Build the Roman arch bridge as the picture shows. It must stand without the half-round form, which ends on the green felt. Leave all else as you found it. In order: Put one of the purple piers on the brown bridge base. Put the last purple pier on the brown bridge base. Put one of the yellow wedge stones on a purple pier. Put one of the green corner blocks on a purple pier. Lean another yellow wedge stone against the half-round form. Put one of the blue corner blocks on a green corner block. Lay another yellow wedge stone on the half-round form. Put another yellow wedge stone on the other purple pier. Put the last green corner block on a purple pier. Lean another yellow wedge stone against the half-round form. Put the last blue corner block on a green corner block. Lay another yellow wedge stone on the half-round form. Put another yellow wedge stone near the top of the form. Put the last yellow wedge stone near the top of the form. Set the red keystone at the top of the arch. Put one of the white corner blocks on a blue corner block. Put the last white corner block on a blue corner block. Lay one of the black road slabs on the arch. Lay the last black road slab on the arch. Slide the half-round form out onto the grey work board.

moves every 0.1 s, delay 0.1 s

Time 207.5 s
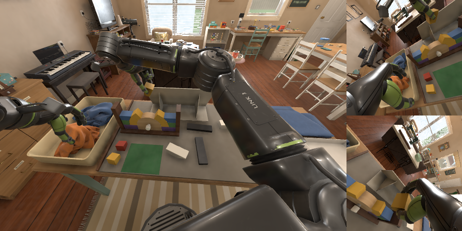C545 R470572368534594498506500600040t514519624i523573625m506574626r490543555l478542551e527535326 L418577308500600499518499402062t515492625i524415625m506415626r490460566l479461560e375570242 E480545

R498536499
R498547499
R499551499
R500547499e497521502
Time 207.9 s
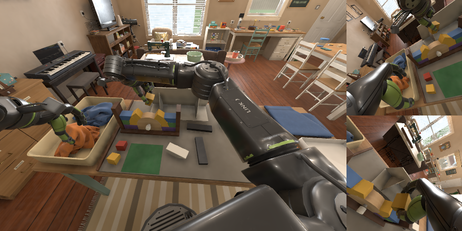C545 R469589368534594498506500600040t514519624i523573625m506574626r490543555l478542551e526543328 L418577308500600499518499402062t515492625i524415625m506415626r490460566l479461560e375570242 E480545

R502540499e499515501
R503529499500500500500
R504519499
R504511499
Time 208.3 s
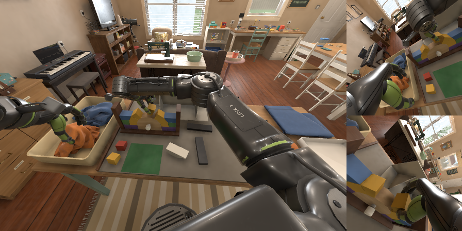C545 R469604368535594498506500600040t514519624i523573625m506574626r490543555l478542551e526551328 L419576308500600499518499402062t515492625i524415625m506415626r490460566l479461560e375570242 E480545

hold
hold
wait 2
R503504500500500501500
R504507500500501501500
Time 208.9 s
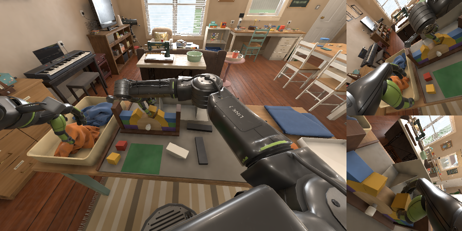C545 R469606368535594498506500600040t514519624i523573625m506574626r490543555l478542551e527553329 L419576308500600499518499402062t515492625i524415625m506415626r490460566l479461560e375570242 E480545

R505508500500501501500
R505507500
R504505500500500501500
R503503499
